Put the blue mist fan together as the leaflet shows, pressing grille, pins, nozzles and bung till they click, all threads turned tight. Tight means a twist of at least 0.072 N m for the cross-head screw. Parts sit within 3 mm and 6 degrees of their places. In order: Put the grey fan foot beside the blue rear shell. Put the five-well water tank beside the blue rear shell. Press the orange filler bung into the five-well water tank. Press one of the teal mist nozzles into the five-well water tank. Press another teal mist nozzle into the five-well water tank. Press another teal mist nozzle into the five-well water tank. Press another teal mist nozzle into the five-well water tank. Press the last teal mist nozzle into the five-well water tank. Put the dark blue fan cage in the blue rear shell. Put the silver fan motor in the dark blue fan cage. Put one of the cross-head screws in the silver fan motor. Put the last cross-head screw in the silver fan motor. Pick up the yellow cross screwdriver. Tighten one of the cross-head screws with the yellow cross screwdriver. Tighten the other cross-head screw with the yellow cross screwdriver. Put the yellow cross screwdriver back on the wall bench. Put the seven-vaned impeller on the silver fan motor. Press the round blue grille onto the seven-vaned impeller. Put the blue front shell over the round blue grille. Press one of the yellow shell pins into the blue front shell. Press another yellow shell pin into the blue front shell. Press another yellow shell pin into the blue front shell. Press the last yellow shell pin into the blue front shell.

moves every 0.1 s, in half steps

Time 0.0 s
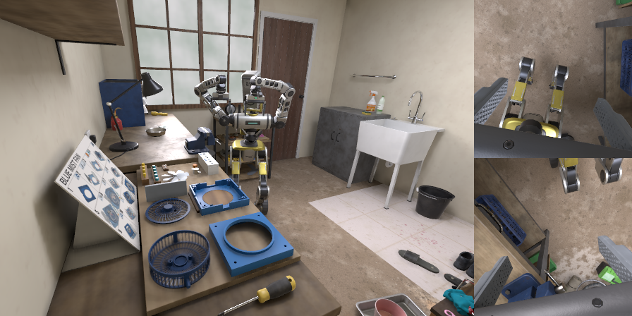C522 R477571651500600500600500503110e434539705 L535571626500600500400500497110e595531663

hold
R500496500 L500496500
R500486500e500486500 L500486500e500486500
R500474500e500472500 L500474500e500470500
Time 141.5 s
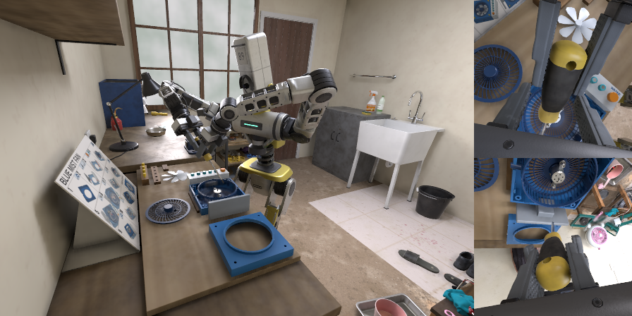C522 R471572453556572459559501581032e417528544 L473578452456584532559500581056e566511430

L509480492
L520462486
L531444477500498500500
R506498500499490507500 L540444464500494500500
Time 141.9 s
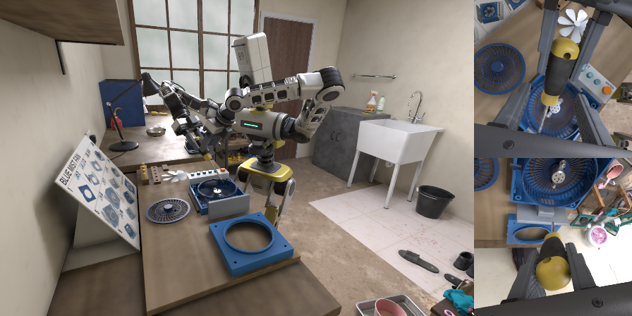C522 R471572453556572459558501581032e417528544 L478568447456584531558500582056e572510430

R513494498497472516500 L547462450500488500500
R522490496495448527500 L553480437500480500500
R532486494492426539500 L558490428500476500500
R536482492490412547500 L562496421500474500500e569526492
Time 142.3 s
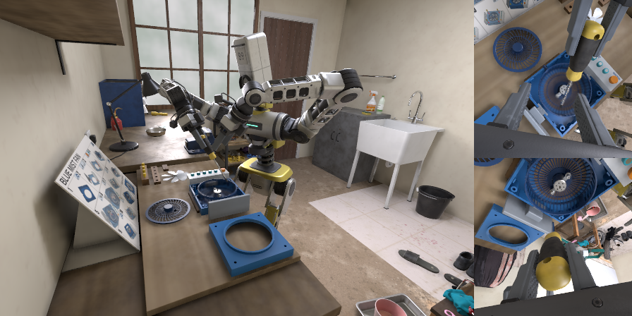C522 R476570452551584479516514598032e421525533 L490564434451584524545500590056e586511431

R536482492489408549500 L563498420501472499500e569540486
R535480491489406549500 L563498420501472499500e563540489
R532480488490406550500 L560496420499472499500e559540494
R529480485490414547500 L559496424499472499500e553540494
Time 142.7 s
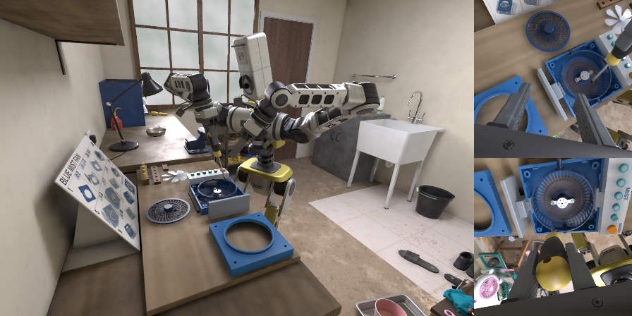C522 R484566450523597500444513582032e434518515 L503563416448584513525500597056e600520429

R525482487493426542500 L557496427500474500500e545542494
R518486492495456533500 L546496439500480500500e535534496
R511492499499498523500 L533500457500486500500e521522500
R502496507501542511500 L518500476499490499500e511508502
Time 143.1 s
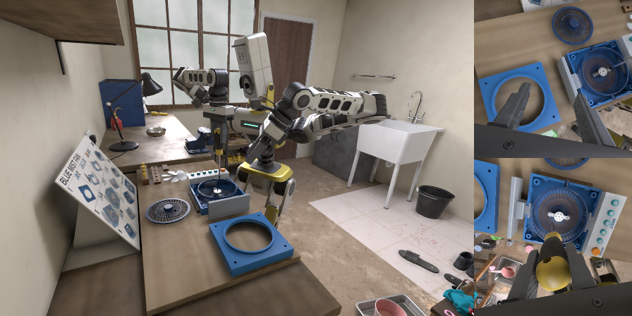C522 R487563449500600500427500569032e446513508 L513563404446584506511499599056e608527428

R495500514500580503500
R493502517500600500500 L500498500
R493502517500606500500
R494502519500608500500e519464533
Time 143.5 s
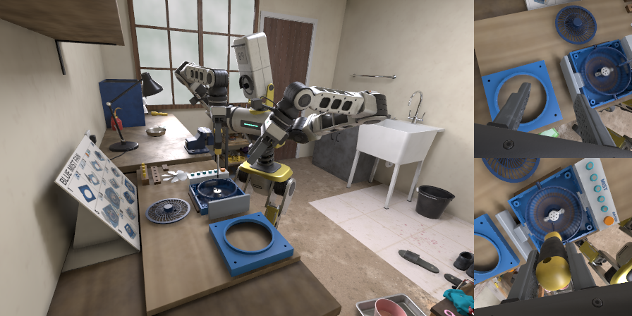C522 R486564452500600500493500600032e448507513 L513563404446584505510500600056e609527428

R494502519500608500500
R493500517500608500500
R493502517500608500500
R494504519500602500500
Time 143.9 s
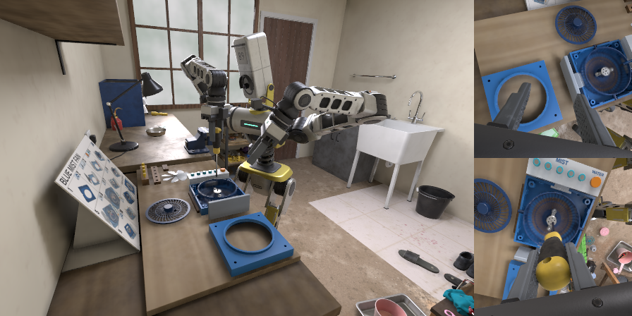C522 R484564456500600500567500574032e453500520 L513563404446584505510500600056e609527428

R495506517500590500500e551464529
R497510513501576501500e597450532
R498518509500556500500e603458522
R497526503500534500500e576478508
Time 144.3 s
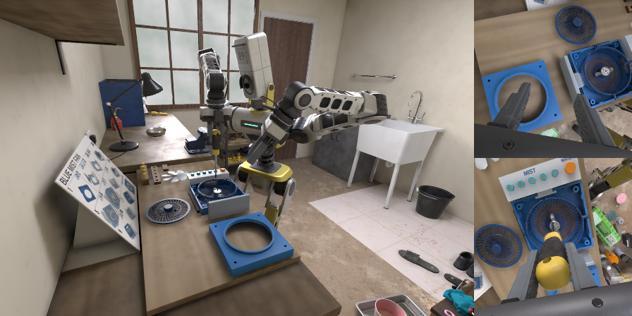C522 R483568459500600500595500532032e469491526 L513562404446584505510500600056e609527428

R496540502500516500500e539496495
R499546501500506500500e516502488
R501544501
R500534500
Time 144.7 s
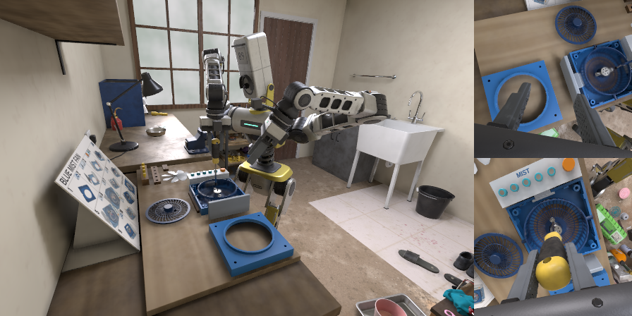C522 R483577459500600500596500528032e474491524 L513562404446584505510500600056e609527428

R500518500
hold
hold
hold
R500504500
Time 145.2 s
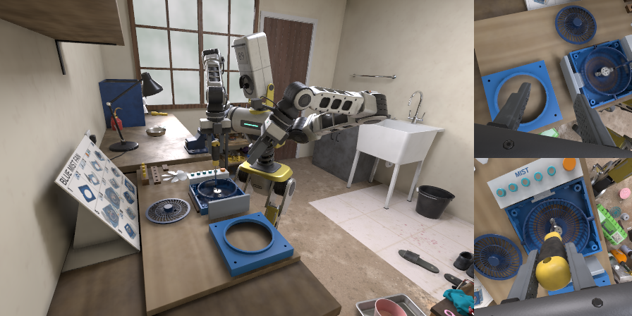C522 R483578459500600500596500528032e474491523 L513563404446584505510500600056e609527428

R499508501
R499512501
R500514500500508500500e518500495
R501512501500532500500e569496497
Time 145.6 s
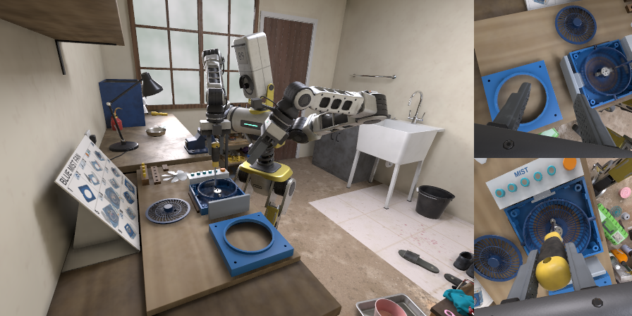C522 R483580459500600500597500526032e476491522 L513562404446584505510500600056e609527428

R503510500500534500500e569498497
Re534502495
R500510500
hold
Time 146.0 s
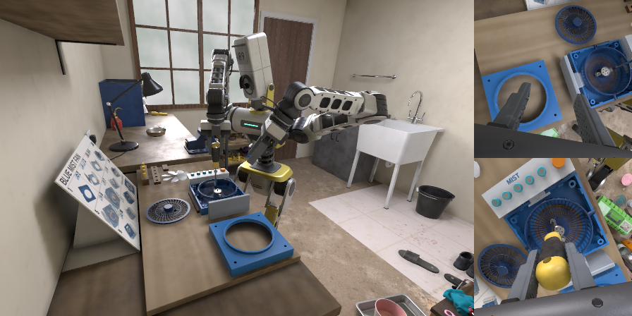C522 R483580459500600500599500511032e485491523 L513563404446584505510500600056e609527428

hold
R500504500
R499500499500492500500
R500498500500454500500e453502501
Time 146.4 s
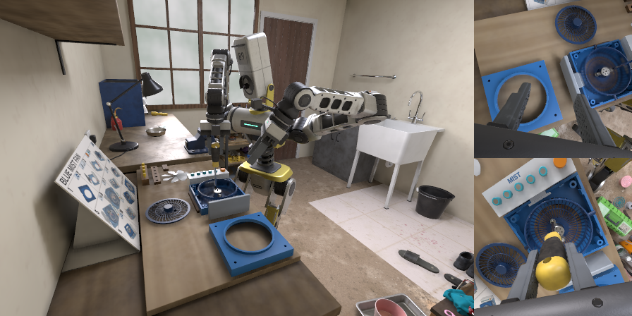C522 R483580459500600500598500518032e484491523 L513563404446584505510500600056e609527428

R500496500500412500500e418506499
R500496500500394500500e398516495
R499496499500390500500e393528491
R499498499500390497500e396540488
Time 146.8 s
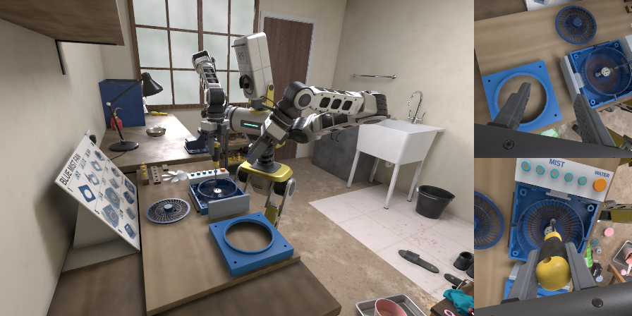C522 R483579459500600500556500583032e464494522 L513562404446584505510500600056e609527428

R499500499500392497500e416542487
R499500499500392500500
R500500500499390501500
R500500500500390500500
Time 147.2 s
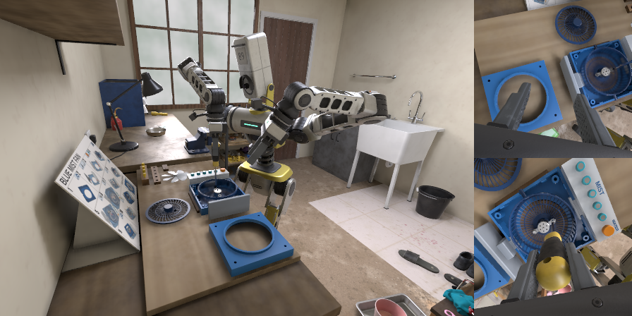C522 R483579459500600500478500597032e449502519 L513563404446584505510500600056e609527428

R499500499500390500500
R499500499500390500500
R500500500500388500500
R501500501500388500500e475530489
